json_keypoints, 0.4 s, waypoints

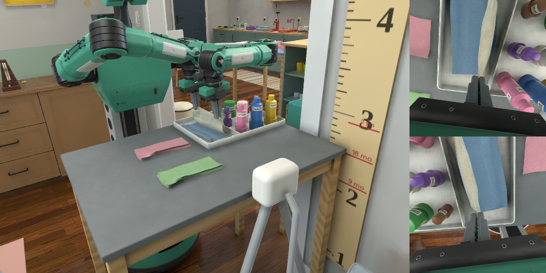R 322 174 97, 0 9 -100, 0 -100 -9, 2. L 471 177 96, 0 9 -100, -1 100 9, 2. Base. Camera 1348 -435 489, -77 48 -41, 55 83 -5
{"right": {"points": [322.7, 163.3, 216.6, 322.2, 185.2, 98.1, 322.3, 163.0, 96.1]}, "left": {"points": [471.3, 166.7, 215.5, 471.1, 188.5, 97.0, 471.3, 166.5, 95.0]}, "base": [0.0, 0.0, 0.000]}

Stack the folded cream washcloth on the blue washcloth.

{"right": {"points": [323.0, 125.5, 197.1, 322.3, 155.1, 80.3, 322.3, 134.9, 77.0]}, "left": {"points": [471.4, 127.7, 196.2, 471.0, 157.7, 79.6, 471.2, 137.9, 76.2]}, "base": [0.0, 0.2, 0.000]}
